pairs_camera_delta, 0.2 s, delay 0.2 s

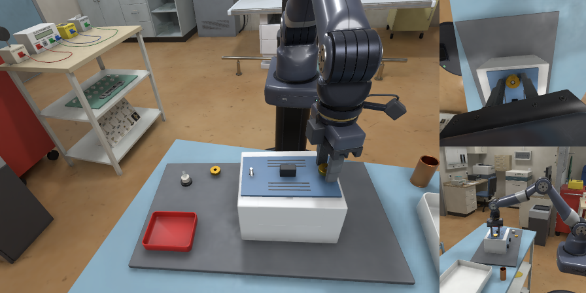R 211 41 525, 11 76 64, 10 63 -77, 37. Base. Camera 1345, -12 -77 -63

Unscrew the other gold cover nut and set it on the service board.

position x=+0 y=+0 z=+0 rotation rx=+5.6 ry=+38.7 rz=+32.2 | base forward=+0 left=+0 turn_left=+0.0
